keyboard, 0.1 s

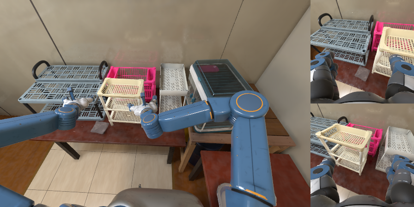R -63 512 470, -25 40 88, 96 0 27, 110, tips 0 -68 116, 16 66 118, -15 65 118. L -393 513 498, -24 43 87, 96 0 27, 111, tips 0 67 116, 15 -66 118, -15 -66 118. Camera 917, 0 74 68, 100 0 0

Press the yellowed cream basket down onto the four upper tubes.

R> d1 f1 s6 z5 L> a2 r1 s6 i1 z4 index 0 -2 -2 middle 0 -1 -2
